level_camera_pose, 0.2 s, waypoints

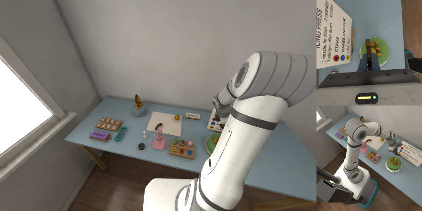R 435 553 423, 44 90 -8, -18 0 -98, 12. Base. Camera 778, 0 66 75, 100 0 0
R609638356544590492482500402012 B500500500

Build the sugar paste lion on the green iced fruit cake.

R609638355544590492482500402011
